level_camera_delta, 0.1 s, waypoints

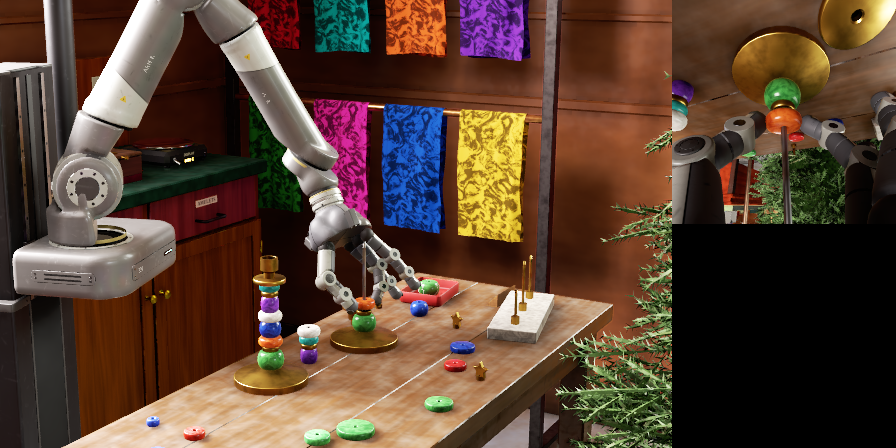R 47 584 1894, 34 86 -37, 80 -7 59, 33, tips 0 -30 175, 30 95 176, 0 27 177, -30 97 176. Camera 669, 0 23 97, 100 0 0

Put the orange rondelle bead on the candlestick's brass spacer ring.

R500504500499499500485t500510497i500500500m500486495r500501500
